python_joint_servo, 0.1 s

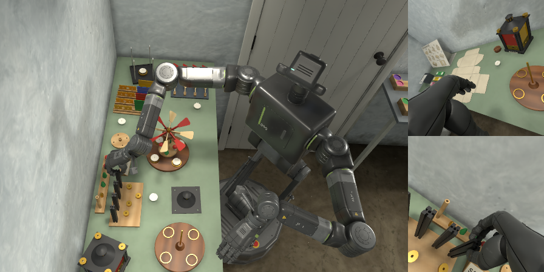R joints 90 44 -110 80 54 -66 91, 595 -348 142, 0 0 -100, 75 -66 0, 16, tips 15 29 125, 24 60 126, 6 61 126, -10 40 66, -22 39 60. L joints 86 53 -78 116 59 -82 62, 485 204 286, 0 0 -100, -100 0 0, 96, tips 15 12 123, 21 -106 124, 4 -106 125, -13 -107 122, -28 -104 102. Torso joints 361. Base. Camera 933 370 1521, -45 -37 -81, -74 67 10
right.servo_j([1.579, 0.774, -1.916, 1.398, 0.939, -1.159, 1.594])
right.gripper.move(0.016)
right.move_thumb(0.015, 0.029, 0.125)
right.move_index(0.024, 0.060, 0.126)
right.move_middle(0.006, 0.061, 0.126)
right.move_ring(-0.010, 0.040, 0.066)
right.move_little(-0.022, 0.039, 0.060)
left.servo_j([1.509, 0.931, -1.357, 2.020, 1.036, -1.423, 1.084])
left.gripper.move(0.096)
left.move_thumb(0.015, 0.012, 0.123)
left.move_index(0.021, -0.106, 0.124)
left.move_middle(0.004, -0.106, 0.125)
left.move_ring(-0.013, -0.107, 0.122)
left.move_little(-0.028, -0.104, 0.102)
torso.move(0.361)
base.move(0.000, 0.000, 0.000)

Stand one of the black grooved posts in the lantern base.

right.gripper.move(0.000)
right.move_thumb(0.016, 0.043, 0.121)
right.move_index(0.023, 0.057, 0.124)
right.move_middle(0.006, 0.055, 0.123)
right.move_ring(-0.010, 0.040, 0.063)
right.move_little(-0.021, 0.039, 0.058)
base.move(0.000, 0.000, 0.001)
